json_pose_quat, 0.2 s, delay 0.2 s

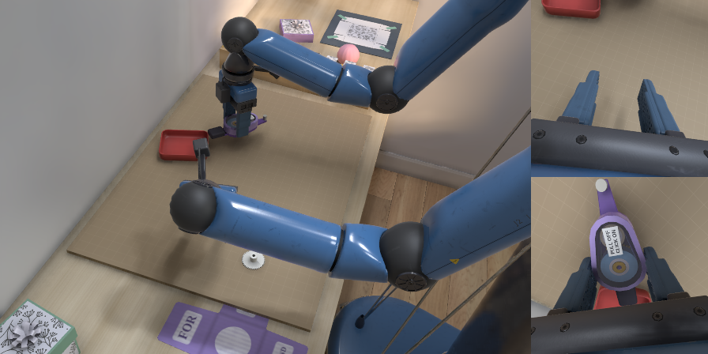R 557 -283 887, 0 -1 -100, -54 84 -1, 56. L 568 -21 921, -3 -77 -64, -100 4 0, 48. Base. Camera 478 656 1629, 0 -72 -69, -99 -7 7
{"right": {"position": [0.557, -0.283, 0.887], "rotation": [0.000, 0.283, -0.959, 0.005], "gripper": 0.056}, "left": {"position": [0.568, -0.021, 0.921], "rotation": [0.306, 0.630, -0.652, 0.292], "gripper": 0.048}, "base": [0.000, 0.000, 0.000]}

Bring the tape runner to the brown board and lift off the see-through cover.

{"right": {"position": [0.560, -0.200, 0.887], "rotation": [-0.001, 0.471, -0.882, 0.003], "gripper": 0.046}}
